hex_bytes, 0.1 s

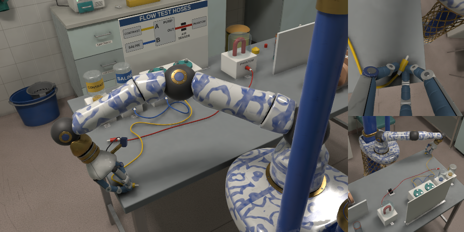R -190 706 663, 50 87 0, -2 1 -100, 8, tips 0 -24 146, 7 1 147, -4 1 146. Base. Camera 720, -4 57 82, 100 6 0

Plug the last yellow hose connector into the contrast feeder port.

8018007F8800800800BD48008337D27CF7E37A58317E17A8800800800
